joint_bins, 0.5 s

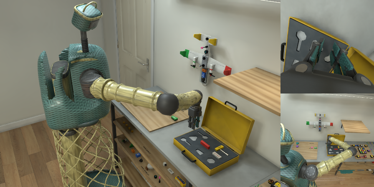R joints 97 49 65 103 -90 -70 -65, 740 -259 122, 1 -1 -100, 89 46 0, 29. Torso joints 791. Base. Camera 81 -1703 1188, 17 87 -46, 98 -20 -2

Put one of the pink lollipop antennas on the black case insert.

123 95 134 138 123 127 156 67 131 128 128 128
